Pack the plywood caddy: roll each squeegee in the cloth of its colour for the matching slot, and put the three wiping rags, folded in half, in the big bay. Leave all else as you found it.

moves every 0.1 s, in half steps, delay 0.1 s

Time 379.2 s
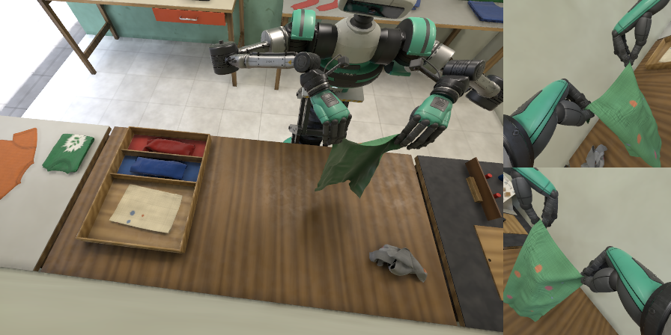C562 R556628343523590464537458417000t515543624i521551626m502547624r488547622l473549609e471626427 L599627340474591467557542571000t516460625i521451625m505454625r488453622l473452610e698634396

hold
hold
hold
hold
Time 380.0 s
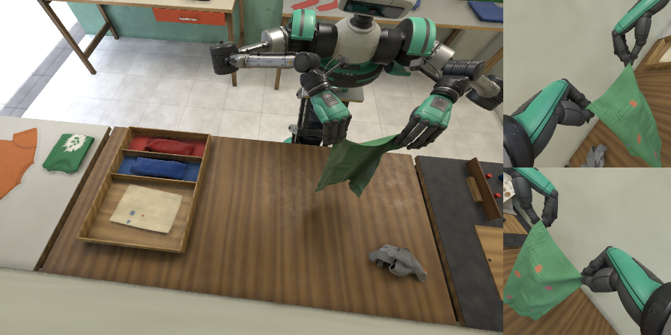C562 R556628343523590464537458417000t515543624i521551626m502547624r488547622l473549609e471626427 L599628340474591467557542571000t516460625i521451625m505454625r488453622l473452610e698634396

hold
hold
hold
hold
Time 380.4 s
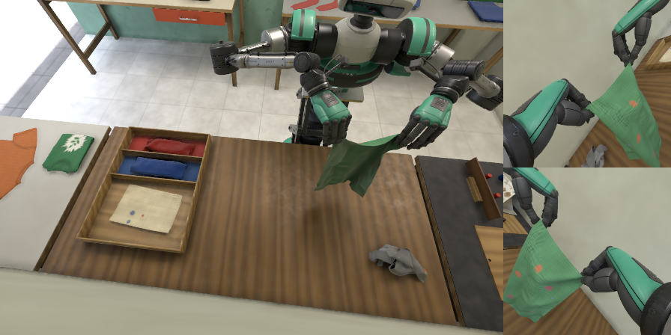C562 R556628343523590464537458417000t515543624i521551626m502547624r488547622l473549609e471626427 L599628340474591467557542571000t516460625i521451625m505454625r488453622l473452610e698634396

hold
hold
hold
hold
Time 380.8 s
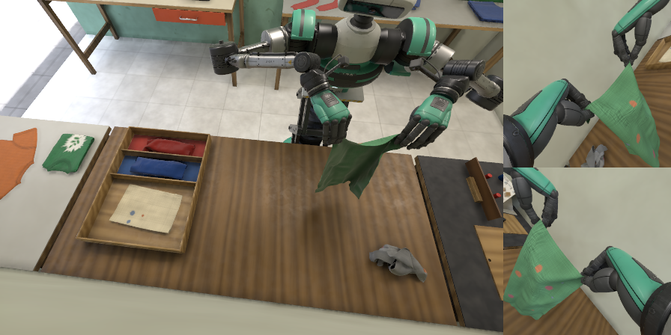C562 R556628343523590464537458417000t515543624i521551626m502547624r488547622l473549609e471626427 L599628340474591467557542571000t516460625i521451625m505454625r488453622l473452610e698634396

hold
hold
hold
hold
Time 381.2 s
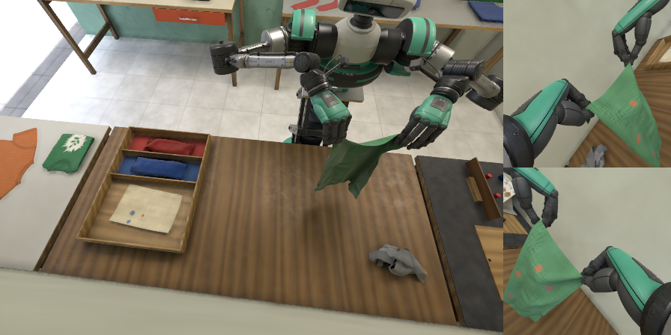C562 R556628343523590464537458417000t515543624i521551626m502547624r488547622l473549609e471626427 L599628340474591467557542571000t516460625i521451625m505454625r488453622l473452610e698634396

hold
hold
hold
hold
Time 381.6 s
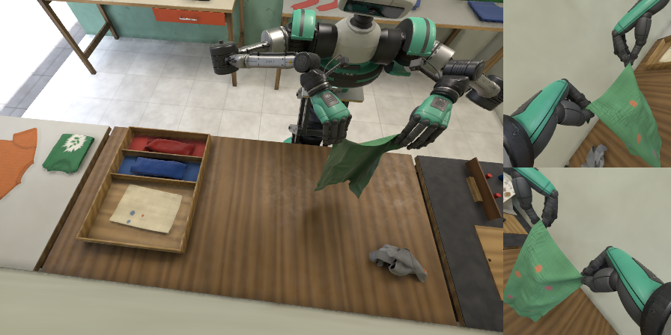C562 R556628343523590464537458417000t515543624i521551626m502547624r488547622l473549609e471626427 L599628340474591467557542571000t516460625i521451625m505454625r488453622l473452610e698634396

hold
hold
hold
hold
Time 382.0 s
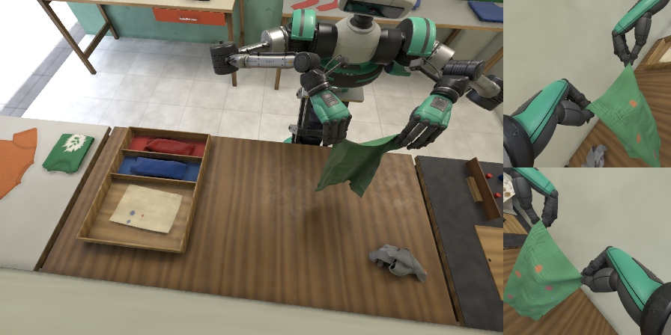C562 R556628343523590464537458417000t515543624i521551626m502547624r488547622l473549609e471626427 L599628340474591467557542571000t516460625i521451625m505454625r488453622l473452610e698634396

R500500500500502500500 L500500500500496500500
R500500500499506501500 L501500501500492500500
R499500501500508503500 L500500503500490497500
R499500501500510503500 L501500501500486497500
R499500501499512501500 L500498500499482499500
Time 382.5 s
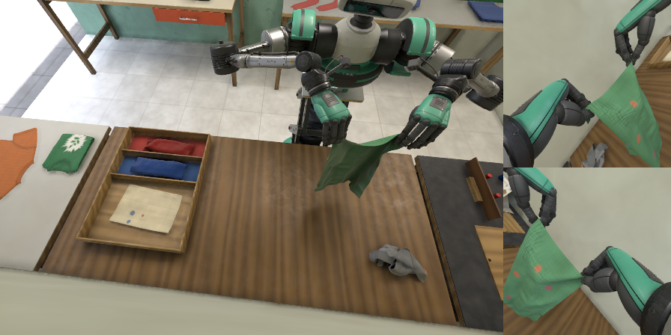C562 R555628343521591463534458416000t515544624i521551626m502547624r488547622l473549609e471625427 L599628340476591465553542574000t516460625i521451625m505454625r488453622l473452610e696633395

R499500501499514501500 L501498501497478497500
R499498501500516503500 L501498501499476496500
R499498501499516504500 L501500501499476496500
R499500501499516504500 L500500500499476496500
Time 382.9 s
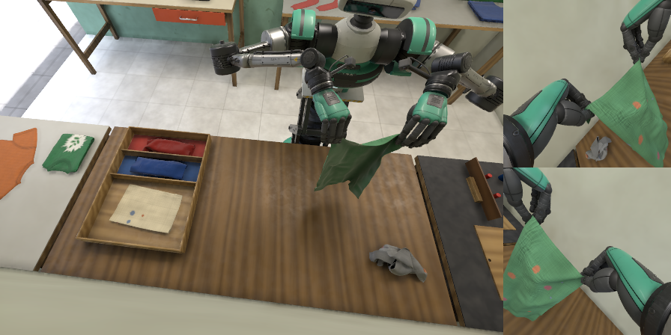C562 R555628343515591461526458413000t515544624i521551626m502547624r488547622l473549609e472624425 L600627340484591461542542581000t516460625i521451625m505454625r488453622l473452610e693632392

R499500501500516503500 L501500501499476496500
R499500501500514503500 L501500501499480496500
R499498501499512501500e507486493 L501498501499484499500
R499498501499508501500 L500500500499488499500
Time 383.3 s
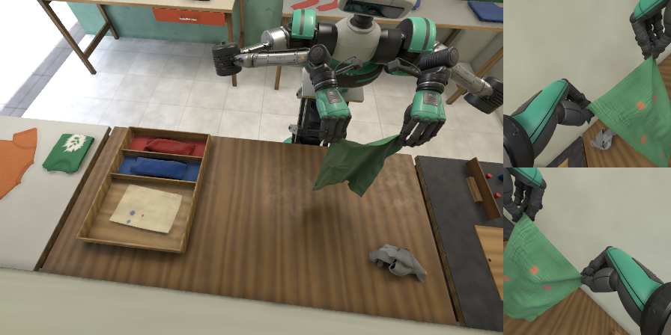C562 R554628344509591459518458411000t515544624i521552626m502547624r488547622l473549609e474623423 L600627340492591458530542586000t517460625i521451625m505454625r488453622l473452610e689630389

R499498501499506501500 L500500500500490497500
hold
hold
hold
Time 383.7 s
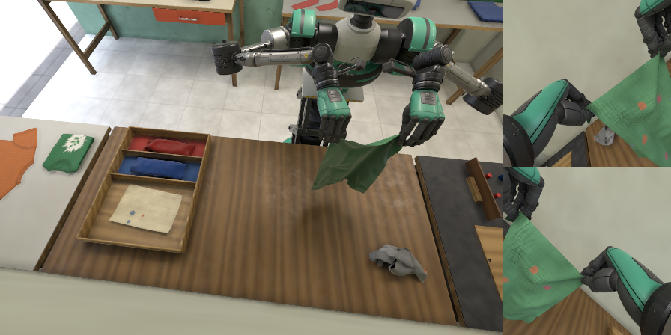C562 R554628344507590458515457411000t515544624i521552626m502547624r488547622l473549609e474622423 L600628340496590458526542587000t517460625i521451625m505454625r488453622l473452610e687630388

hold
hold
hold
hold
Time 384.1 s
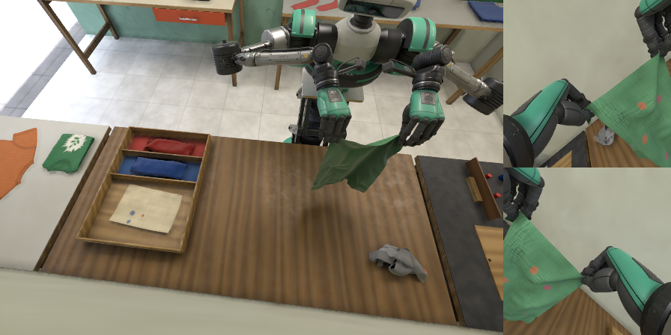C562 R554628344507590458515457411000t515544624i521552626m502547624r488547622l473549609e474622423 L600628340496591458526542587000t517460625i521451625m505454625r488453622l473452610e687630388

hold
hold
hold
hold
